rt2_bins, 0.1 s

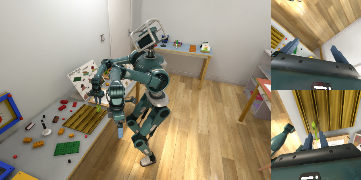R 469 -6 110, 1 0 -100, 83 -56 1, 24. L 390 546 363, 0 0 -100, 0 100 0, 110. Base. Camera 470 1082 932, -24 -80 -55, -96 27 3

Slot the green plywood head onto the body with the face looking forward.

0 128 128 118 128 128 128 200 128 128 128 128 128 128 0 128 128 128
